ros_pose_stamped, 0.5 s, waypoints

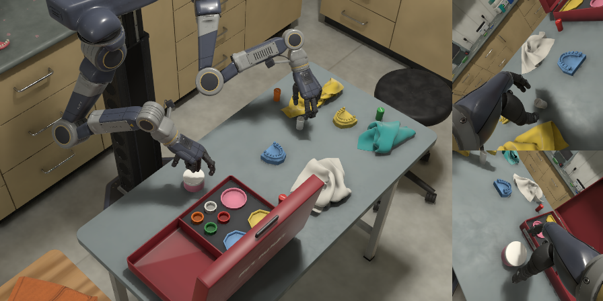R 368 -160 889, 0 -1 -100, 87 50 0, 96, tips 15 -12 123, 23 106 124, 6 106 125, -10 40 66, -21 39 59. L 463 268 892, 0 0 -100, -94 34 0, 59, tips 15 -10 125, 24 -84 126, 6 -84 125, -10 -40 66, -22 -39 60. Base. Camera 1280 -1026 2353, -45 50 -74, 74 67 0
right_pose: {position: {x: 0.3676, y: -0.1602, z: 0.8887}, orientation: {x: 0.500, y: 0.866, z: -0.004, w: 0.002}}
right_gripper: {position: 0.0960}
right_thumb: {thumb_x: 0.0151, thumb_y: -0.0123, thumb_z: 0.1230}
right_index: {index_x: 0.0233, index_y: 0.1055, index_z: 0.1243}
right_middle: {middle_x: 0.0059, middle_y: 0.1062, middle_z: 0.1253}
right_ring: {ring_x: -0.0098, ring_y: 0.0398, ring_z: 0.0658}
right_little: {little_x: -0.0212, little_y: 0.0393, little_z: 0.0594}
left_pose: {position: {x: 0.4625, y: 0.2677, z: 0.8916}, orientation: {x: 0.575, y: -0.818, z: -0.001, w: 0.000}}
left_gripper: {position: 0.0594}
left_thumb: {thumb_x: 0.0152, thumb_y: -0.0097, thumb_z: 0.1246}
left_index: {index_x: 0.0236, index_y: -0.0844, index_z: 0.1256}
left_middle: {middle_x: 0.0059, middle_y: -0.0838, middle_z: 0.1253}
left_ring: {ring_x: -0.0099, ring_y: -0.0402, ring_z: 0.0664}
left_little: {little_x: -0.0216, little_y: -0.0392, little_z: 0.0599}
base: {forward: 0.0000, left: 0.0000, turn_left: 0.000}

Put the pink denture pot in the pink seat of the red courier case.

right_pose: {position: {x: 0.3669, y: -0.1570, z: 0.8782}, orientation: {x: 0.500, y: 0.866, z: -0.002, w: 0.002}}
right_thumb: {thumb_x: 0.0149, thumb_y: -0.0119, thumb_z: 0.1231}
right_index: {index_x: 0.0226, index_y: 0.1056, index_z: 0.1243}
right_middle: {middle_x: 0.0055, middle_y: 0.1062, middle_z: 0.1253}
right_ring: {ring_x: -0.0099, ring_y: 0.0398, ring_z: 0.0662}
right_little: {little_x: -0.0210, little_y: 0.0394, little_z: 0.0594}
left_pose: {position: {x: 0.4626, y: 0.2676, z: 0.8923}, orientation: {x: 0.575, y: -0.818, z: -0.001, w: 0.000}}
left_gripper: {position: 0.0596}
left_thumb: {thumb_x: 0.0154, thumb_y: -0.0093, thumb_z: 0.1247}
left_index: {index_x: 0.0236, index_y: -0.0848, index_z: 0.1255}
left_middle: {middle_x: 0.0059, middle_y: -0.0840, middle_z: 0.1253}
left_ring: {ring_x: -0.0097, ring_y: -0.0402, ring_z: 0.0663}
left_little: {little_x: -0.0214, little_y: -0.0392, little_z: 0.0600}
base: {forward: 0.0000, left: 0.0003, turn_left: 0.000}
